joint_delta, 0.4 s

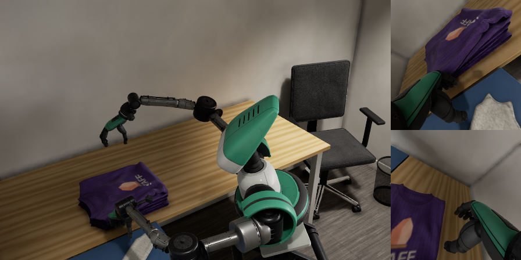R joints -41 122 71 73 99 -67 8, 656 -375 256, 1 0 -100, 99 11 1, 70, tips 15 4 124, 21 89 125, 4 89 125, -13 90 122, -28 92 108. L joints 102 23 -90 79 91 -55 -8, 603 -35 45, -1 6 -100, -46 88 6, 70, tips 15 -4 125, 21 -89 125, 4 -90 126, -12 -90 121, -27 -92 108. Torso joints 145. Base. Camera 344 1192 1209, -3 -86 -50, -100 6 -4

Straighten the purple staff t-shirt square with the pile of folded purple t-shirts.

R500500500500500500500501t500500500i500501499m500500500r500500500l500500500 L498465504460500498494501t500500500i500499500m500500500r500500500l500501501 B500500500
